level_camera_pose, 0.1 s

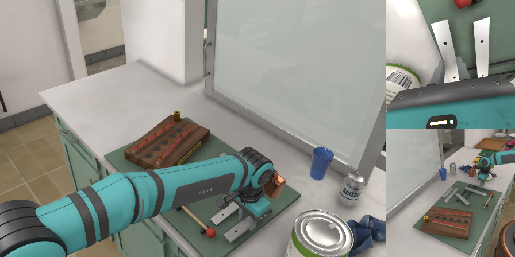R 167 819 665, 6 100 6, -62 -1 79, 28. Camera 865, 1 59 81, 100 -1 0
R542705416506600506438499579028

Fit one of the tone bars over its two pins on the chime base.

R539693420506600505448499585000
